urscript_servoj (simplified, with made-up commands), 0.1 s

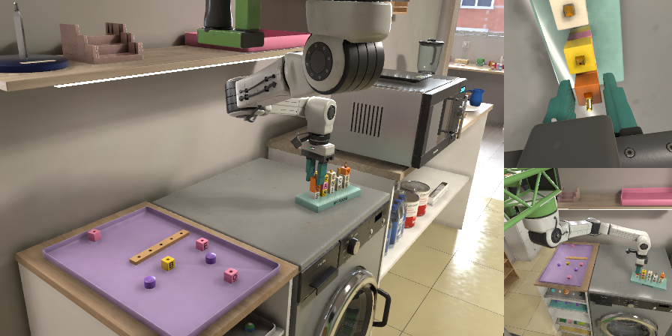R joints 13 69 97 73 -72 -79 9, 636 -429 93, -1 1 -100, -99 13 1, 33. Torso joints 580. Base. Camera -82 704 624, 62 -70 -35, -75 -67 3
servoj([0.2192, 1.2125, 1.6895, 1.2754, -1.2603, -1.3737, 0.1486])
rq_move(164)
set_torso([0.580])
set_base([0.000, 0.000, 0.0000])

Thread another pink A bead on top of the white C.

servoj([0.2109, 1.2556, 1.6983, 1.3113, -1.2982, -1.3855, 0.1278])
set_torso([0.579])
